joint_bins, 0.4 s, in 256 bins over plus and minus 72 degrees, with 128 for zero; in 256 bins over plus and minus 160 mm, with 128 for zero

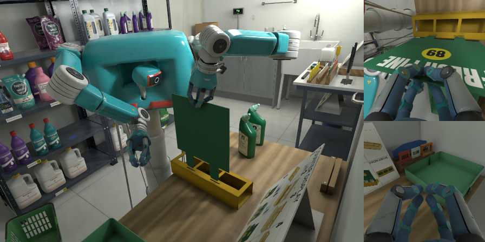R joints 92 4 -118 111 16 -107 -83, 416 4 217, 96 8 -27, -13 -72 -68, 11, tips 0 -12 123, 12 0 123, 0 12 123, -12 0 123. L joints 70 69 -50 123 -64 91 158, 325 213 364, -22 -24 -94, 2 97 -25, 1, tips 0 7 122, 7 0 122, 0 -8 122, -7 0 122. Torso joints 566. Base. Camera 1052 155 666, -90 0 -44, 4 100 -8

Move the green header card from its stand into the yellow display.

128 128 128 128 128 128 128 23 128 128 128 128 128 128 128 128 128 128 128 128 126 128 127 129 126 126 128 0 128 128 128 128 128 128 128 128 128 128 128 128 128 128 128 128
